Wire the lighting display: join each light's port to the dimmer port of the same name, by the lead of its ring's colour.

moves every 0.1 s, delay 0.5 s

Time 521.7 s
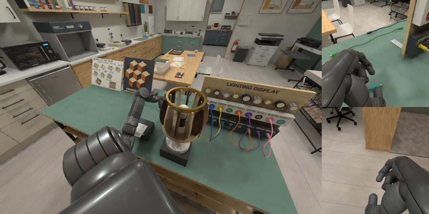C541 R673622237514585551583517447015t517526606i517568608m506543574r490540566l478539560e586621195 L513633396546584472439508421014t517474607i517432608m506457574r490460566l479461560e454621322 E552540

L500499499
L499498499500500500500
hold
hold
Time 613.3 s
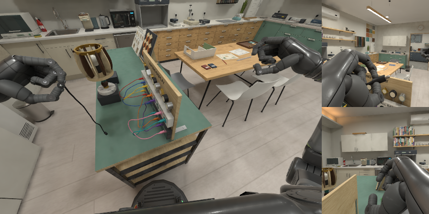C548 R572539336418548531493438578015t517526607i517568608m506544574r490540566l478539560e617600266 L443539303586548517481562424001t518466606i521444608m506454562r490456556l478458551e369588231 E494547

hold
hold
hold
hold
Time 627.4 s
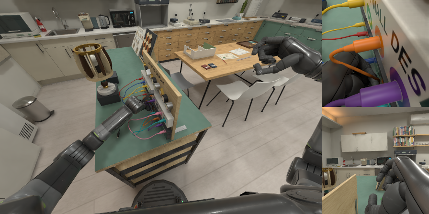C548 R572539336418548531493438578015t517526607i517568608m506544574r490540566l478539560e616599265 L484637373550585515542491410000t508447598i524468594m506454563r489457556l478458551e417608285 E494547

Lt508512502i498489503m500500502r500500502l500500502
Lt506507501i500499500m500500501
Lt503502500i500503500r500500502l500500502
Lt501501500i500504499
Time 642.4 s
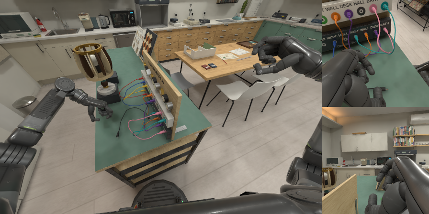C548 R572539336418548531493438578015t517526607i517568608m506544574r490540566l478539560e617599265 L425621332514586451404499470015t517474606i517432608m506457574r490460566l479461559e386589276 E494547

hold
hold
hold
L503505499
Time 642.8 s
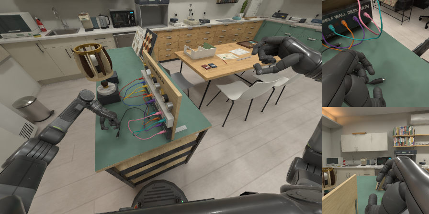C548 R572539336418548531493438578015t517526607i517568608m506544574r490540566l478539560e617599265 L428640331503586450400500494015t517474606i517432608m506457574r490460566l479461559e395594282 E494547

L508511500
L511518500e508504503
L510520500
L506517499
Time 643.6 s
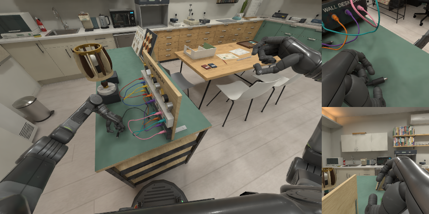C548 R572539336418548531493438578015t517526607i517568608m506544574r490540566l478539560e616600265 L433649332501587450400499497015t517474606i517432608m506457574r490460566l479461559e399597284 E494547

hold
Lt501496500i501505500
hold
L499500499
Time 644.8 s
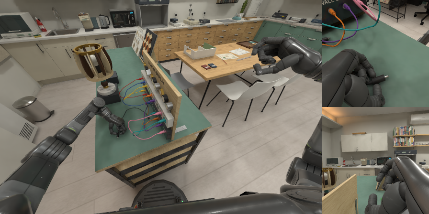C548 R572539336418548531493438578015t517526607i517568608m506544574r490540566l478539560e616600265 L434652332501587450400500497006t518469606i518440608m506457574r490460566l479461559e401598284 E494547

Lt503476485i505522484r500500497
Lt502479488i504519487m500500497l500500497
Lt502483491i502516490m500500497r500500497
Lt502485492i503515491m500500497r500500497l501499498
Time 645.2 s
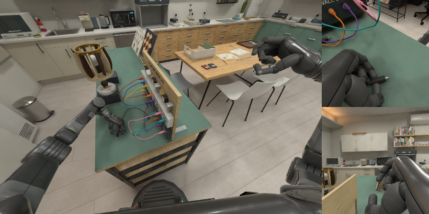C548 R572539336418548531493438578015t517526607i517568608m506544574r490540566l478539560e616600265 L434652332501587450400500497002t518467607i519443609m506457574r490460566l479461559e401598284 E494547

Li503514491m500500497l501499498
Lt501488494i502512493m500500497r500500497l501499498
Lt502485492i503515491m500500497l500500498
Lt501488494i502512493m500500497r499500497l500500498
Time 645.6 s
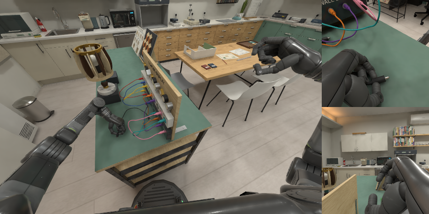C548 R572539336418548531493438578015t517526607i517568608m506544574r490540566l478539560e616600265 L434652332501587450400500497000t517466606i519444608m506457571r491460563l479461557e401598284 E494547

Lt502486492i502514491m500500497r499499498l500500498
Lt502482489i502517488
L498496499t503480487i503519486m500499498r500499499l500499498
L495493498500500499500t503481488i504519487r500499499
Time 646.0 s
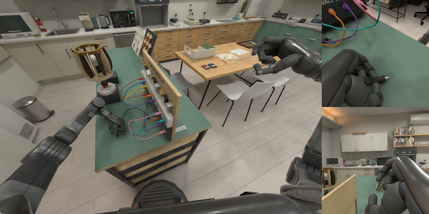C548 R572539336418548531493438578015t517526607i517568608m506544574r490540566l478539560e616600265 L434652332501587450400500497000t517466606i520444608m506457567r491460559l479460554e401598284 E494547

L490489497500498498500t502485491i502515490m500499498r500499498
L485487496499497497500t502488494i503512493m500499498l500499499
L479485494498495497500m500499499r500499499
L474485493498494496500r500498500
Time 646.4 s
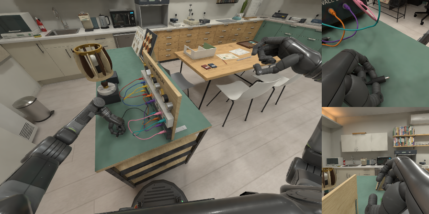C548 R572539336418548531493438578015t517526607i517568608m506544574r490540566l478539560e616600265 L434652332501587450400499497000t517465606i519444608m506456564r490459557l479459552e400598284 E494547

L467484491498492494500
L462483490497490493500
L456480489496488492500
L452478488497487491500
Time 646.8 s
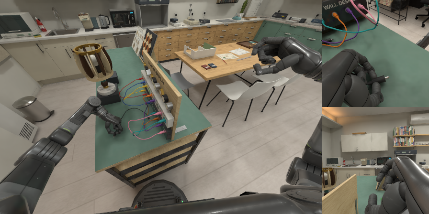C548 R572539336418548531493438578015t517526607i517568608m506544574r490540566l478539560e616600265 L429648330506586449400502493001t518466606i518444608m506455562r490458556l478458551e397597281 E494547

L448478487497486489500
L447478486498486488500
L449476486498485488500t502486492i503514491m500500501
L453472487499485488500t502488493i503512492e483482491
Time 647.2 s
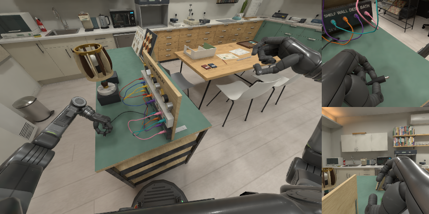C548 R572539336418548531493438578015t517526607i517568608m506544574r490540566l478539560e617600265 L415641327520583448403511480001t518466606i518444608m506455562r490457556l478458550e389594276 E494547

L460467489499486488500e482477491
L464462490500486488500e481475488
L473458491501486489500e481483482
L479454492502486489500e481487474
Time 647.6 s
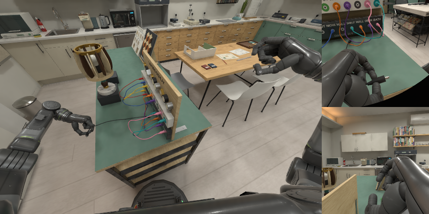C548 R572539336418548531493438578015t517526607i517568608m506544574r490540566l478539560e617600265 L396632322543577452411524461001t518466606i519444608m506455562r490457556l478458550e382590270 E494547

L487451493503487488500i503512493e482490468
L493448493503487488500
L500445494503487489500t501485492i503514491
L506444495503489491500t502482490i504517489
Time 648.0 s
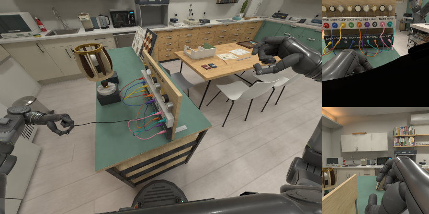C548 R572539336418548531493438578015t517526607i517568608m506544574r490540566l478539560e617599265 L382618319563568462426538445001t518466606i519444608m506455563r490457556l478458550e375582265 E494547

L513445497504490492500t502480488i504519487e489490463
L518446497504491493500t503478486i505521485e492495468
L523448497503492494500t503476483i505523482e495498470
L527451497503494495500t504475482i506523481e498501476
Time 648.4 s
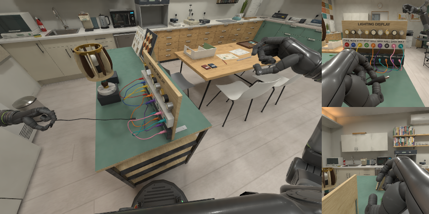C548 R572539336418548531493438578015t517526607i517568608m506544574r490540566l478539560e617600265 L379598317578559477443550435001t518466606i519444608m506455563r490457556l478458550e368578251 E494547

L532455497502495496500e501508482
L535458497502496497500e504515490
L540462497e507523498
L543465496t502477485i505522483e509525507
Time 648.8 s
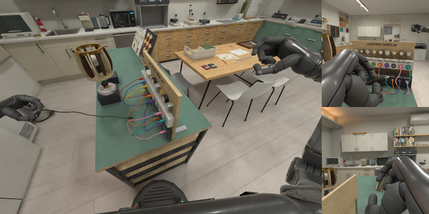C548 R572539336418548531493438578015t517526607i517568608m506544574r490540566l478539560e617600266 L386576316585552490456558431001t518466606i519444608m506455563r490457556l478458550e364574238 E494547

L547471497t502481488i505519486m500500499r499500499e512529514
L550473497t502482489i504519487e510522514
L553477497t501486492i503515490
L554478496t502483490i504517488
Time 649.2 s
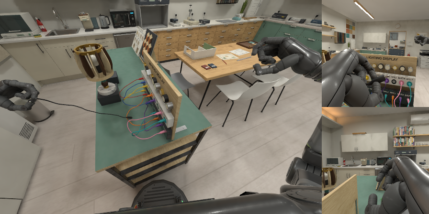C548 R572539336418548531493438578015t517526607i517568608m506544574r490540566l478539560e617600266 L399560315587549495462561431000t518465606i519444608m506455563r490457556l478458550e365579233 E494547

L551481496t502481488i504519486
L547484496t503478486i504521484m500500501
L540487498500499499500t503476484i505523482e497490506
L534489498t504475483i506523481e497490506
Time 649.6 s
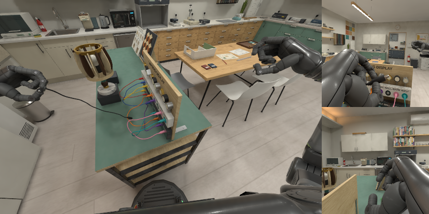C548 R572539336418548531493438578015t517526607i517568608m506544574r490540566l478539560e617599265 L419549314587549496462561431001t518465606i519444608m506455562r489457555l478458550e369587238 E494547

L529490499e497489507
L524492498
L518493499t503477485i505522483
L512496500t502481488i504519486m500500499
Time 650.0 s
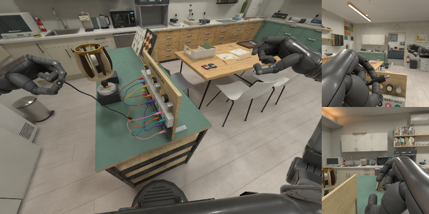C548 R572539336418548531493438578015t517526607i517568608m506544574r490540566l478539560e617599266 L437542312587549496462561431001t517465606i519444608m506455562r489457555l478458550e368584241 E494547

L507497500t502485491i503515490m500500498r500499499l500500499
Lt501488493i502512492m500500499
Ll501500500
Lm500500501r500500501l500500501
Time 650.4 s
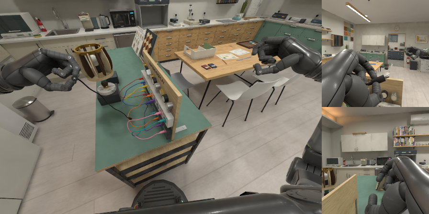C548 R572539336418548531493438578015t517526607i517568608m506544574r490540566l478539560e617600266 L447539311587548496463561430001t517465606i519444608m506455563r489457555l478458550e367580244 E494547

hold
hold
hold
L500500501
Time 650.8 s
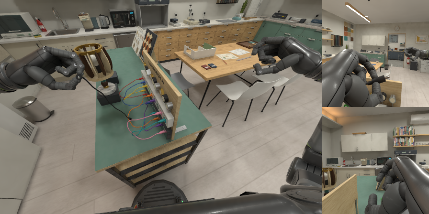C548 R572539336418548531493438578015t517526607i517568608m506544574r490540566l478539560e617600266 L449539311588548496463562430001t517465606i521444608m506455561r490456555l478458549e367580245 E494547

Lt503488493l501500500
hold
hold
hold
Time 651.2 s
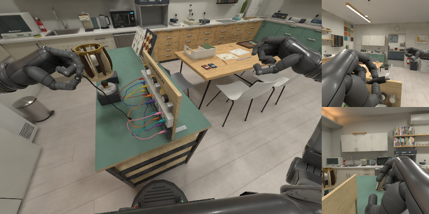C548 R572539336418548531493438578015t517526607i517568608m506544574r490540566l478539560e617600266 L449539311588548496463562430001t516465606i522445608m506455562r490456556l477458551e367580245 E494547

L501508509499497502500
L502517519498493504500
L504528531497489505500
L505533539496486506500t504487493
L505535544495484507500t504485491i500515490
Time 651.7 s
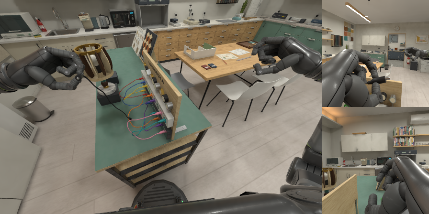C548 R572539336418548531493438578015t517526607i517568608m506544574r490540566l478539560e617600266 L449539312588548496463562430001t517466606i522445608m506455562r490456556l478458551e367580245 E494547

L504534547494483508500t505482489i501517488
L504532549494483508500t505480487i502519487
L503530550494483507500t504477485i503520485
L502532549494484507500t503475484i505522484
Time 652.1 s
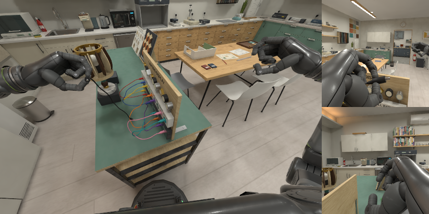C548 R572539336418548531493438578015t517526607i517568608m506544574r490540566l478539560e617600266 L451547320585553503467557425001t517466606i522445608m506455562r490456556l478458551e367579247 E494547

L501535547494484507500t503475483i506523482
L499540542493484507500
L497544536493484507500
L494550528492484506500
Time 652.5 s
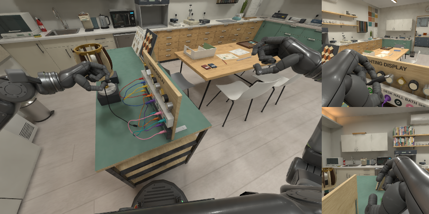C548 R572539336418548531493438578015t517526607i517568608m506544574r490540566l478539560e617600266 L452560339577562516479548415001t519465606i519445608m506455562r490456556l478458551e369578256 E494547

L492554520492484506500
L489557511492484506500
L487558504492484506500
L486556494492485505500
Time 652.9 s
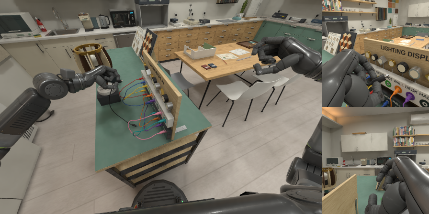C548 R572539336418548531493438578015t517526607i517568608m506544574r490540566l478539560e617599265 L452575357567570525494539408000t519465606i519444608m506455562r490456556l478458551e375582265 E494547

L485555487491485504500t502477485i505522483
L486554483491486504500t502479487i505520485
L488552484491487504500t501483490i504517489m500500499r500500499l500500499e505517486
L494544489493489503500t501488493i503513492e507515492
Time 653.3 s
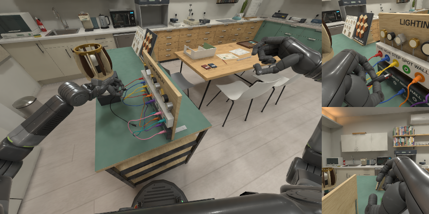C548 R572539336418548531493438578015t517526607i517568608m506544574r490540566l478539560e617599265 L449597364555578530510529405000t519465606i519444608m506455562r490456556l478458551e379591265 E494547

L499531496495492502500t501489494i503512493
L501517499497496501500t501488494l501500501
L500506500
L499500500
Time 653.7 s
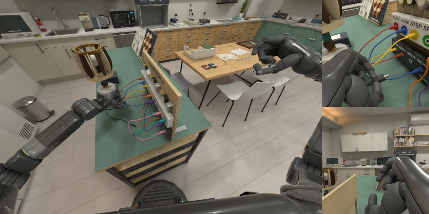C548 R572539336418548531493438578015t517526607i517568608m506544574r490540566l478539560e617600265 L443619360545584530528518406000t519465606i519444608m506455562r490456556l478458550e381599259 E494547

hold
Lm500500501
hold
L501500500
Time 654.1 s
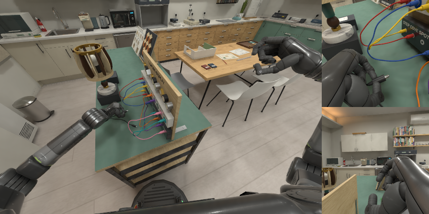C548 R572539336418548531493438578015t517526607i517568608m506544574r490540566l478539560e617599265 L442631358540587528536513408001t519466606i518444608m506455561r490456555l478458550e384602259 E494547

L508501503
L518504507
L530506512
L537509514
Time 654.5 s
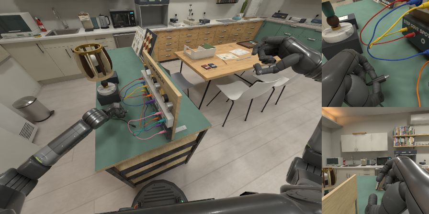C548 R572539336418548531493438578015t517526607i517568608m506544574r490540566l478539560e617599265 L442631358540587528536513408001t519466606i519444608m506455562r490456555l478458550e384602259 E494547

L540509516
L541509516
L541510516e535510523
L539510515
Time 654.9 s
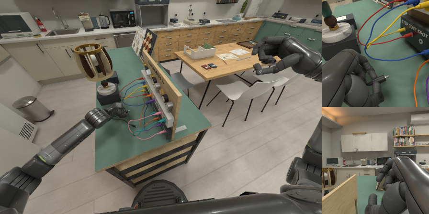C548 R572539336418548531493438578015t517526607i517568608m506544574r490540566l478539560e617599266 L447632360540587528536513408001t519466606i519444608m506455562r490456555l478458550e389605263 E494547

L531508512
L522506508
L511502504
L503500501
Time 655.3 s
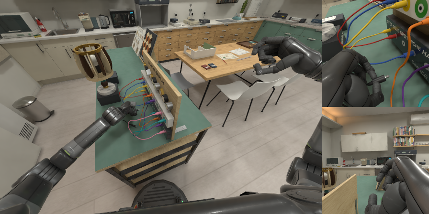C548 R572539336418548531493438578015t517526607i517568608m506544574r490540566l478539560e616599265 L462636366540587528536513408001t519466606i519444608m506455562r490456555l478458550e402611271 E494547

hold
L499499499500500500500
hold
hold
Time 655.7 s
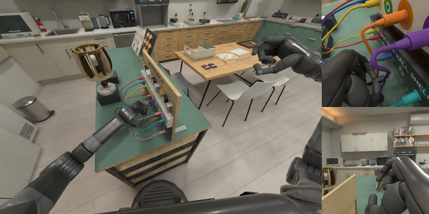C548 R572539336418548531493438578015t517526607i517568608m506544574r490540566l478539560e616600265 L474639371540587528536513408001t519466606i519444608m506455562r490456555l478458550e411613276 E494547

L501498500
L503497501
L505497502
L505497502
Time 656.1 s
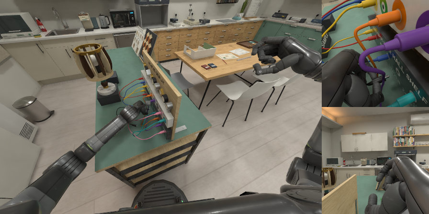C548 R572539336418548531493438578015t517526607i517568608m506544574r490540566l478539560e616599265 L474639371540587528536513408001t519466606i519444608m506455562r490456555l478458551e411613276 E494547

L505498502
L506498502
L506499502
L505498501
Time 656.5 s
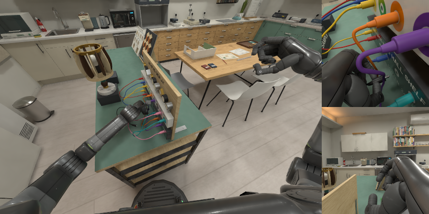C548 R572539336418548531493438578015t517526607i517568608m506544574r490540566l478539560e616599265 L475639371540587528536513408001t519466606i519444608m506455562r490456555l478458551e412613277 E494547

L504498501
L504498501500499500500
L505498501t501484491i503515490
L506497500t502482489i504518488r500500501
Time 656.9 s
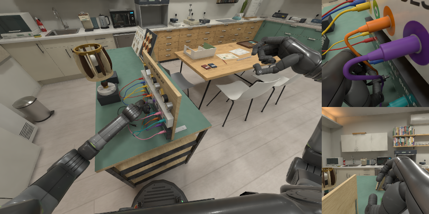C548 R572539336418548531493438578015t517526607i517568608m506544574r490540566l478539560e616600265 L478638372540587528536513408001t519466606i519444608m506455562r490456555l478458551e414613278 E494547

Lt503479487i505520486
L504498500t504477486i505522484
Lt505475484i506523482
Lt505474482i506524480
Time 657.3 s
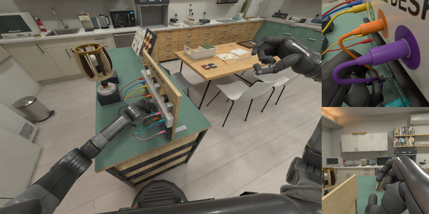C548 R572539336418548531493438578015t517526607i517568608m506544574r490540566l478539560e617600265 L479638373539588528537513408001t518466606i519444608m506455562r490456555l478458551e416613279 E494547

hold
L506498500
L509496500500498500500
L512495500
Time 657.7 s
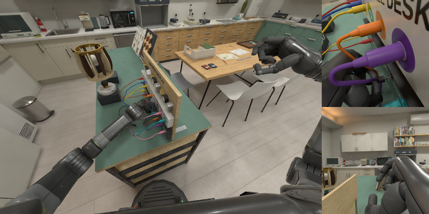C548 R572539336418548531493438578015t517526607i517568608m506544574r490540566l478539560e617600265 L480638373539588528537513408001t516465606i519444608m506455562r490456556l478458551e417613279 E494547

L514495501501498499500
L514495501501499499500
L515496501
L515496501
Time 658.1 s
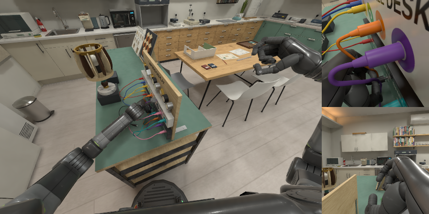C548 R572539336418548531493438578015t517526607i517568608m506544574r490540566l478539560e617600265 L481638373538588528538513408001t516465606i518444608m506455562r490456556l478458551e418613280 E494547

hold
hold
hold
hold
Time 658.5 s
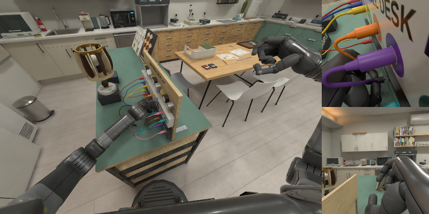C548 R572539336418549531493438578015t517526607i517568608m506544574r490540566l478539560e618600266 L482637374538588530541513410000t515465606i518444609m506455562r490456556l478458551e421613280 E494547

L503497500500503499500e494496502
L496499499501505499500
L495499499
hold
Lt504477485i505522484r500500499
